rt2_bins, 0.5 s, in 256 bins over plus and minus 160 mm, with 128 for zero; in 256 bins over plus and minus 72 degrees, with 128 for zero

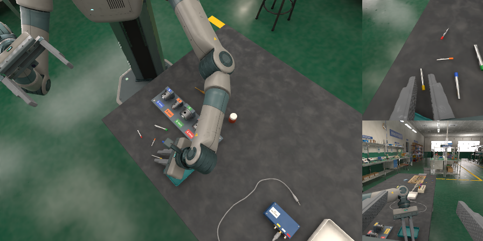R 573 -49 364, 65 76 -7, 75 -65 -14, 128. L 703 194 23, -22 -60 -77, -94 34 0, 22. Camera 891 339 793, -40 -7 -91, 1 100 -8

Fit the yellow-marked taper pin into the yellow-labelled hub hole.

0 128 128 128 128 128 128 0 128 128 125 128 127 128 255
